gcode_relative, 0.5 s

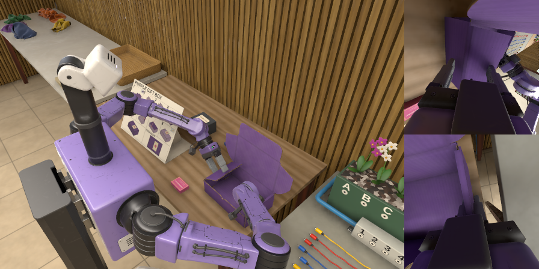R 529 -198 25, 43 2 -90, 4 -100 0, 14. L 516 38 94, 3 -70 -71, 3 -71 70, 76. Base. Camera -69 -674 1043, 45 64 -63, 80 -59 -3

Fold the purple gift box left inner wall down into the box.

T1 G91 G1 X0.0 Y0.0 Z0.0 A0.0 B0.0 C0.0 S11.5
T2 G91 G1 X0.4 Y-7.2 Z-19.3 A20.0 B1.0 C0.1 S69.6
